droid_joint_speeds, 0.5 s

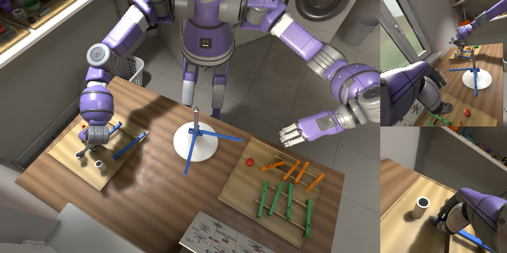R joints 84 39 -83 52 50 -96 140, 523 -439 47, 6 -7 -100, -52 -85 3, 7, tips 15 35 124, 24 57 125, 7 57 125, -10 40 61. L joints 81 54 -30 71 104 -100 -42, 499 318 320, -16 -20 -97, -47 88 -11, 45, tips 15 -17 124, 21 -77 125, 4 -77 125, -12 -78 122. Torso joints 479. Base. Camera 871 60 918, -51 -8 -86, -15 99 -1

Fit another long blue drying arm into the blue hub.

[0.03, 0.06, 0.01, 0.13, 0.00, -0.06, 0.00, 1.00, 0.000, 0.009, -0.006, -0.002, -0.008, -0.003, 0.000, -0.004, -0.004, 0.000, 0.002, -0.008, 0.00, 0.00, 0.00, 0.00, 0.00, 0.00, 0.00, 0.53, 0.000, 0.000, 0.000, 0.000, 0.000, 0.000, 0.000, 0.000, 0.000, 0.000, 0.000, 0.000, 0.000, 0.000, 0.000, 0.000]
